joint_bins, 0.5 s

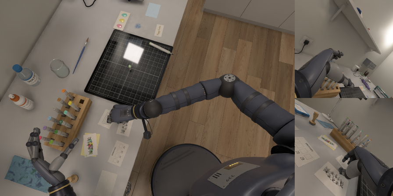R joints 65 1 -91 82 -143 31 -146, 483 257 21, 15 34 -93, 38 85 38, 10, tips 15 30 123, 16 67 125, 7 43 74, -10 40 66, -21 39 59. L joints -18 32 47 130 71 -36 57, 453 424 286, 78 -62 -9, -62 -74 -28, 96, tips 15 12 123, 21 -106 124, 4 -106 125, -13 -107 122, -28 -104 102. Torso joints 594. Camera 264 215 881, 28 -16 -95, -45 -89 2

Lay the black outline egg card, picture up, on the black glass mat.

117 150 132 166 106 143 140 50 128 127 129 128 128 128 128 128 128 128 128 128 128 128 128 128 128 128 127 128 128 128 255 128 128 128 128 128 128 128 128 128 128 128 128 128 128 128 128
